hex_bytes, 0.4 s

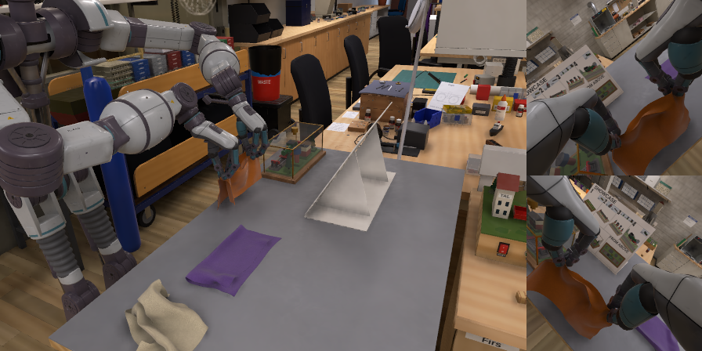R -134 522 1109, -1 100 1, 97 1 -22, 0, tips 22 46 154, 31 63 155, 6 61 153. L -54 522 1253, -1 100 0, -80 -1 60, 0, tips 20 -45 154, 28 -64 155, 5 -65 155. Base. Camera 1506, -1 44 90, 100 3 0

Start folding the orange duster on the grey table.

79499B91A8DC830803FFF8008008008008008008008008007C166991B701833800FFF800800800800800800800800800800800800
